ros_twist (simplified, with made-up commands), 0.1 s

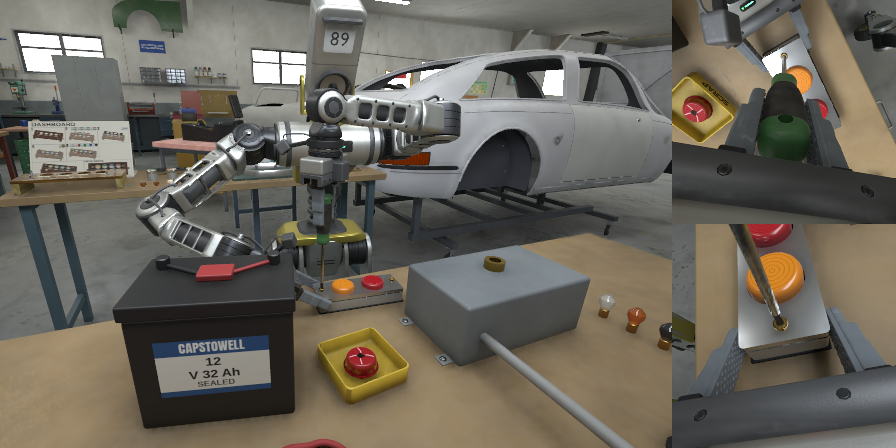R 416 -92 27, -5 84 -54, 100 6 0, 71. L 415 -85 205, 0 -1 -100, -78 63 -1, 34. Base. Camera 1065 -221 426, -91 23 -34, 23 97 2

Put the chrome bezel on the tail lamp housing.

right_twist: {linear: {x: 0.000, y: 0.000, z: 0.000}, angular: {x: 0.00, y: 0.00, z: 0.00}}
right_gripper: {position: 0.059}
left_twist: {linear: {x: 0.005, y: -0.003, z: 0.000}, angular: {x: 0.02, y: -0.01, z: -2.14}}
left_gripper: {position: 0.001}
cmd_vel: {linear: {x: 0.000, y: 0.000}, angular: {z: 0.00}}
